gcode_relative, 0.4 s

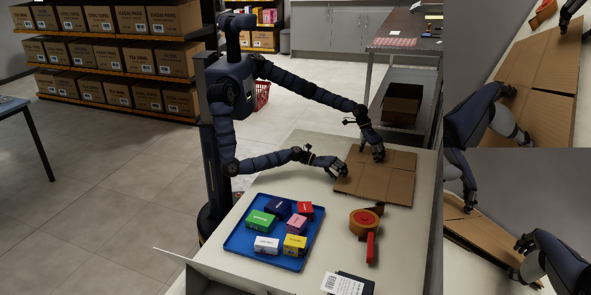R 606 -158 795, 66 -4 -75, 75 -5 66, 38, tips 14 19 125, 21 72 125, 4 72 125, -12 73 122, -27 75 109. L 705 67 785, 2 -2 -100, -72 70 -3, 96, tips 15 12 123, 21 -105 124, 4 -106 125, -13 -107 122, -28 -103 103. Base. Camera 777 -1628 1786, -40 77 -49, 91 42 -9

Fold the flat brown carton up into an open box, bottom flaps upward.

T1 G91 G1 X1.4 Y-0.7 Z9.1 A-0.6 B-5.1 C-0.1 S22.5
T1 M100 (thumb) 0.7 2.4 -0.3
T2 G91 G1 X0.0 Y0.0 Z0.0 A0.0 B0.0 C0.0 S88.0
